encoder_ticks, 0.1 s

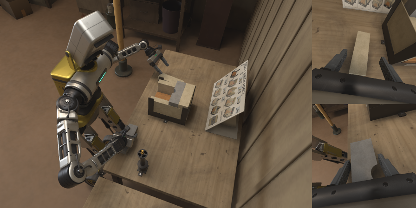R joints 74 61 -123 126 -87 11 -48, 266 -74 31, 2 79 -62, 100 -3 0, 69. L joints -29 24 52 126 69 -75 148, 326 437 116, 74 -17 -65, -22 -98 0, 83. Torso joints 398. Base. Camera 583 -723 1193, -16 61 -78, 96 29 3
2885,2738,650,3486,1062,2172,1507,69,1723,2324,2636,3478,2839,1193,3730,83,398,0,0,2048

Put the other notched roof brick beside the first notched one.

2885,2737,650,3486,1062,2172,1507,69,1718,2310,2631,3469,2824,1206,3717,83,398,0,0,2048
